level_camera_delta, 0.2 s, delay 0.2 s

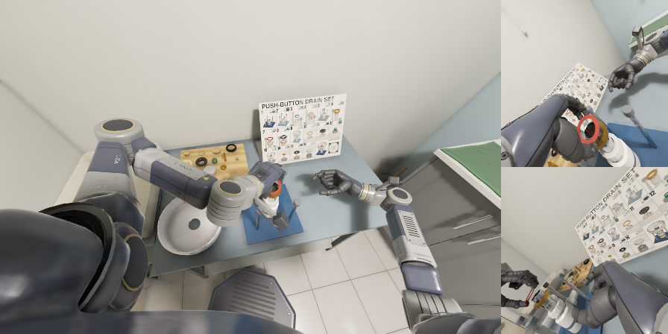R 247 513 323, -97 14 -20, -20 0 98, 29, tips 15 16 124, 15 77 125, 6 44 75, -10 40 66, -22 39 59. L 69 446 279, 20 94 28, -55 34 -77, 50, tips 15 -13 124, 24 -78 125, 6 -78 125, -10 -42 59, -21 -41 54. Base. Head 13 52. Camera 664, 0 79 62, 100 0 0

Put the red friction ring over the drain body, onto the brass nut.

R500500500t500500500i500500500m500500500r500500499l500500500 L503509503500500500485t500493500i499503499m500503499r500501501l500500500
